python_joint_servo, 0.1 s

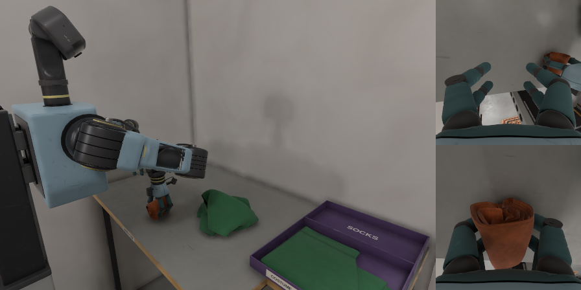R joints 67 2 -101 84 -112 77 -6, 366 75 20, 0 0 -100, 5 -100 0, 22, tips 18 -21 129, 19 17 129, -19 18 129, -19 -18 129. L joints 36 76 -47 118 87 -77 128, 397 278 136, 1 -26 -96, 3 -96 26, 56, tips 18 36 131, 19 -36 131, -19 -36 131, -19 36 131. Torso joints 744. Base. Camera -105 -785 574, 66 70 -27, 72 -69 -3
right.servo_j([1.173, 0.035, -1.762, 1.467, -1.957, 1.340, -0.105])
right.gripper.move(0.022)
right.move_thumb(0.018, -0.021, 0.129)
right.move_index(0.019, 0.017, 0.129)
right.move_middle(-0.019, 0.018, 0.129)
right.move_ring(-0.019, -0.018, 0.129)
left.servo_j([0.633, 1.335, -0.821, 2.065, 1.527, -1.342, 2.232])
left.gripper.move(0.056)
left.move_thumb(0.018, 0.036, 0.131)
left.move_index(0.019, -0.036, 0.131)
left.move_middle(-0.019, -0.036, 0.131)
left.move_ring(-0.019, 0.036, 0.131)
torso.move(0.744)
base.move(0.000, 0.000, 0.000)

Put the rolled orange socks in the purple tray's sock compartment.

right.move_thumb(0.018, -0.020, 0.130)
right.move_index(0.019, 0.018, 0.130)
right.move_middle(-0.019, 0.017, 0.131)
right.move_ring(-0.019, -0.017, 0.130)
left.servo_j([0.633, 1.335, -0.821, 2.065, 1.526, -1.341, 2.232])
